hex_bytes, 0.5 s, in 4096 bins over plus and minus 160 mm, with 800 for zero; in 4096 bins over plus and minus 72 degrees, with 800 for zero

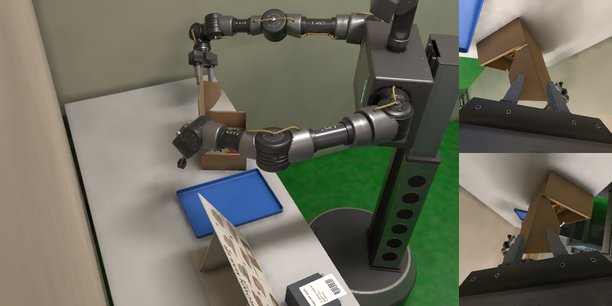R -83 1177 1692, 9 56 -82, 80 45 40, 46. L -90 1177 1368, 12 56 82, -78 -45 43, 46. Base. Camera 1370, 1 68 74, 100 -1 0

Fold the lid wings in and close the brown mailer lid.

73477396080B80780995B72988B96B80080080093F800800800
